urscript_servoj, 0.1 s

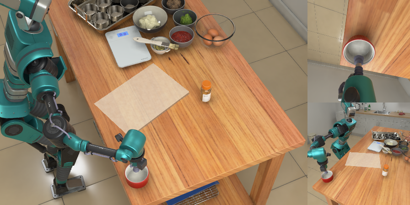R joints 136 100 -95 55 -103 101 -166, 247 -668 67, 0 0 -100, 87 50 0, 0. Torso joints 411. Camera -8 -1489 1571, 23 57 -79, 92 -39 -2
servoj([2.3705, 1.7444, -1.6567, 0.9642, -1.7906, 1.7665, -2.8902])
rq_move(255)
set_torso([0.411])

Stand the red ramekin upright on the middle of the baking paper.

servoj([2.3409, 1.7566, -1.7239, 0.9705, -1.7300, 1.6883, -2.8816])
